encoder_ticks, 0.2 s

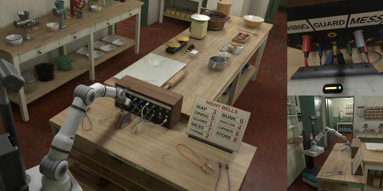R joints -26 40 83 -9 19 14, 743 320 78, 58 22 -79, 35 -94 -1, 13. Torso joints 390. Base. Camera -282 -1109 1297, 53 65 -54, 80 -60 6
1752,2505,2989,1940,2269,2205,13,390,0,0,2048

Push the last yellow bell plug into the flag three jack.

1753,2523,2961,1940,2265,2205,0,390,0,0,2048
